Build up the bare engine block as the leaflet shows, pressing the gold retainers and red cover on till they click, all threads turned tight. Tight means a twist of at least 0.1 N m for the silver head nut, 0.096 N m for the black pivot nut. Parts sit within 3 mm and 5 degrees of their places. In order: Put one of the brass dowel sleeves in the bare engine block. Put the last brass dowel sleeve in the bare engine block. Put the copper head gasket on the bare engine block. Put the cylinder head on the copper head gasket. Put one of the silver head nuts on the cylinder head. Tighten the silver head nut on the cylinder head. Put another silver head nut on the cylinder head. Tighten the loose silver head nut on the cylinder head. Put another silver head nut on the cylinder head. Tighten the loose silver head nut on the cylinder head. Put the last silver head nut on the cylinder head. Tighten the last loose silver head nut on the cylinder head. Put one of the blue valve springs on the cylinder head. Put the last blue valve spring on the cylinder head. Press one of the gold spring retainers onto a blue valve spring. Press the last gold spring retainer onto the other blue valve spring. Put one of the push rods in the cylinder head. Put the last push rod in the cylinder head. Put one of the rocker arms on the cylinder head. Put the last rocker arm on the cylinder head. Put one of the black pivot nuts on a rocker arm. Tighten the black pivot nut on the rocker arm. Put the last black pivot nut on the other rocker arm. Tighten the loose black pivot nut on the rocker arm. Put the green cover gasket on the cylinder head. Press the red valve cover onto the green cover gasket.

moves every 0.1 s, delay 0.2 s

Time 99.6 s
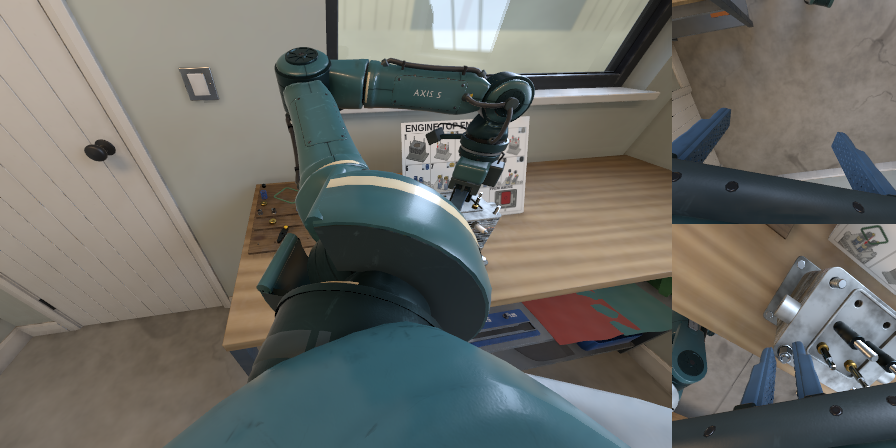C540 R562574344499600501538499592019e488514355 L386560239500600500479500402110e412511170 E423540

R501500500501445499500
R500500500501444499500e501482492
R500500500500445500500
R500500500500446500500
R500500500500445499500
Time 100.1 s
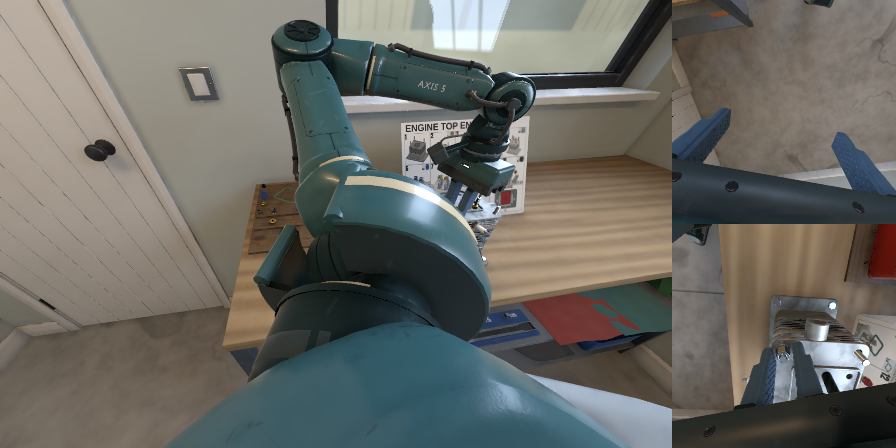C540 R562574344499600502439498579019e489506351 L386560239500600500479500402110e412511170 E423540

R500500500500445499500
R500500499500448499500
R501500500500468500500
R500499500500490500500
R500500500
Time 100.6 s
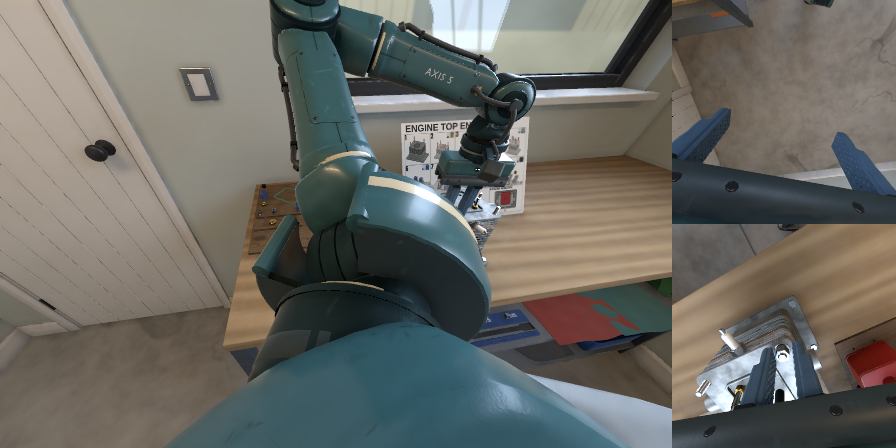C540 R562574344499600501400499494019e491498347 L386560239500600500479500402110e412511170 E423540

R500500500500500500490
hold
hold
hold
R500500500500504500495
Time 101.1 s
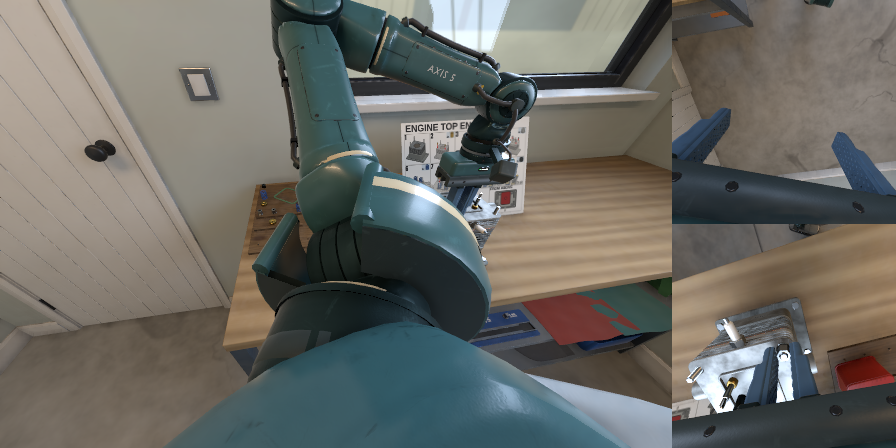C540 R562574344499600501401499490014e491497347 L386560239500600500479500402110e412511170 E423540

R499500500500523500500
R499500500500543500500
R499500500499552501500
R499500500499554501500
R499500500500554501500e498514507
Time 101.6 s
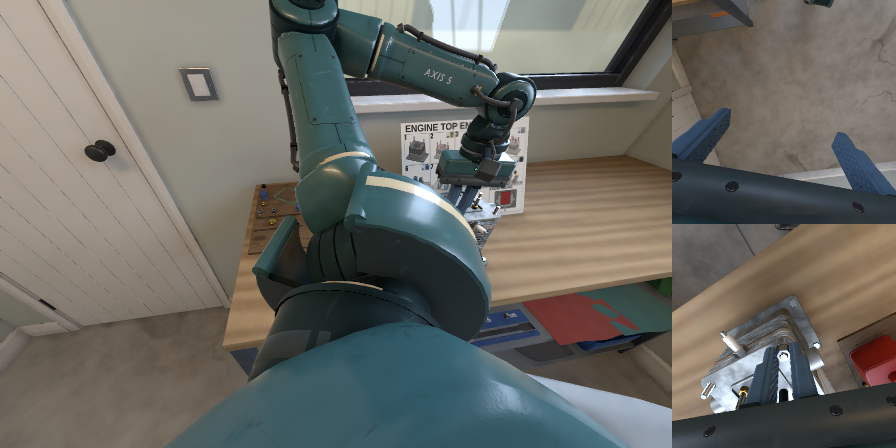C540 R562574344499600502406499533014e489503350 L386560239500600500479500402110e411511170 E423540

R498500500500554500500
R498500500500554501500
R498500501500555501500
R499500501500554500500
R499501501500554500500
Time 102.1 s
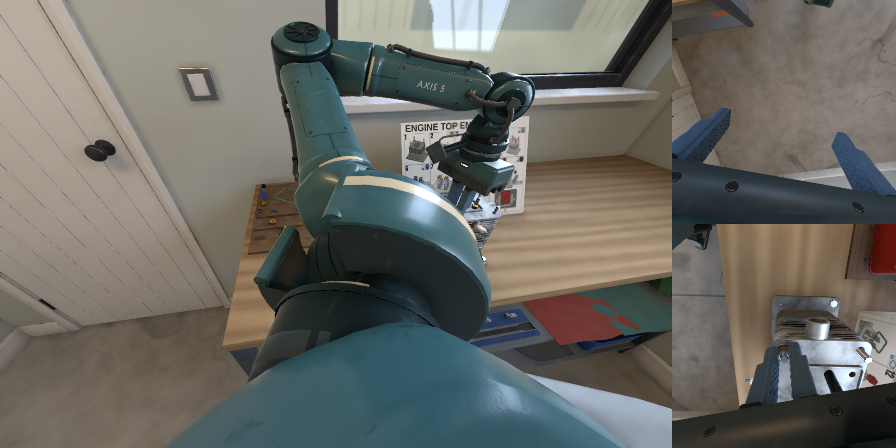C540 R562574344499600501491499600012e488511354 L386560239500600500479500402110e412511170 E423540

R499501501500554501500
R499501501500554501500e501508503
R499501501500555501500
R499501501500555500500
R498501500500554500500
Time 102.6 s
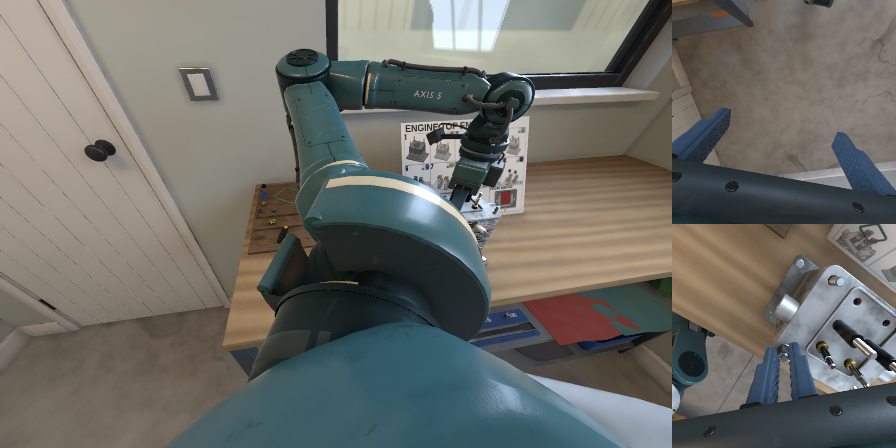C540 R562574344499600501574500567012e489517356 L386560239500600500479500402110e412511170 E423540

R498501500500554501500
R498501500500554501500
R498501500500554501500
R498501500500554501500
R497501500500551501510
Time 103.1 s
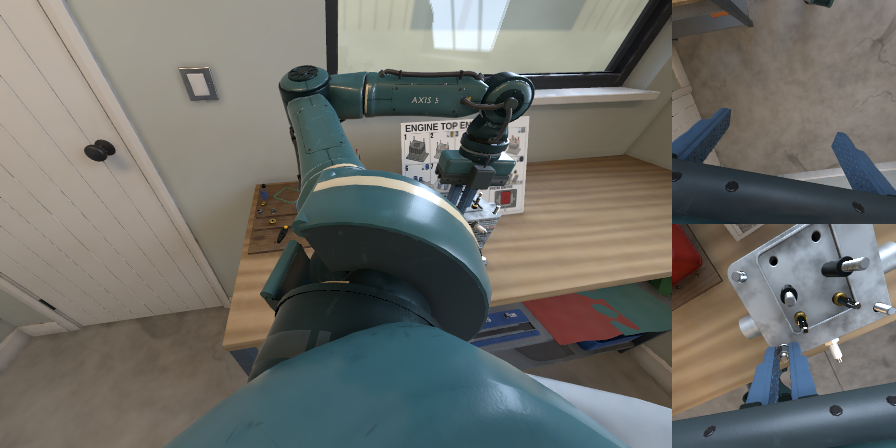C540 R563574344500600501596501471012e489523358 L386560239500600500479500402110e411511170 E423540

R497501500500533501507
R498501500500514501500
R500500500
R500500500500501500500
R500500500
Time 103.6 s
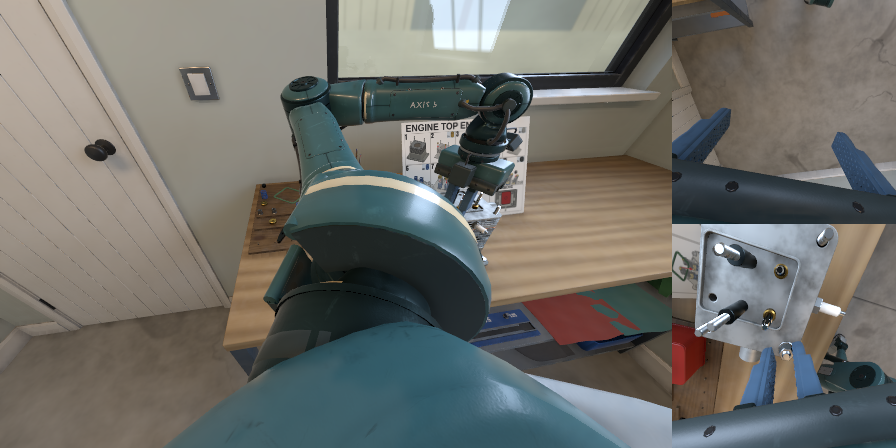C540 R562574344499600502560502420019e489525359 L386560239500600500479500402110e412511170 E423540

hold
hold
hold
R500500500500477500500
R500500500500453500500
R500500500500445500500
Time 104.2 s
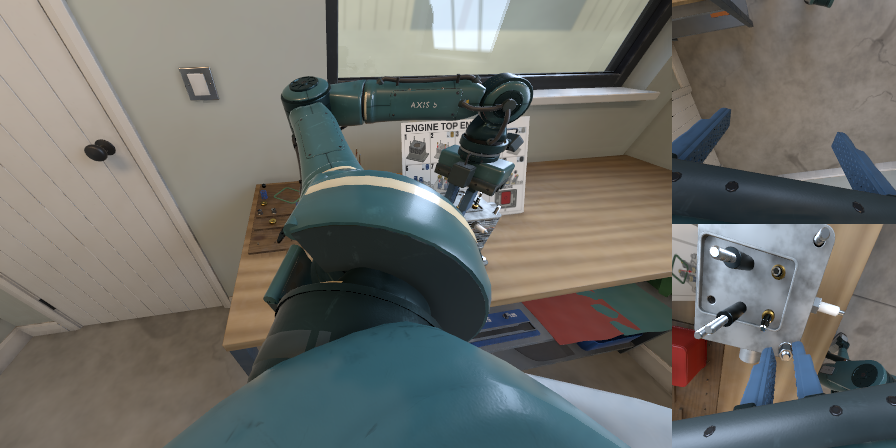C540 R562574344499600502563502423019e489525358 L386560239500600500479500402110e412511170 E423540

R500500500500445500500
R500499501501445500500
R500500501501445499500
R500500500500445499500
R500500499500445500500
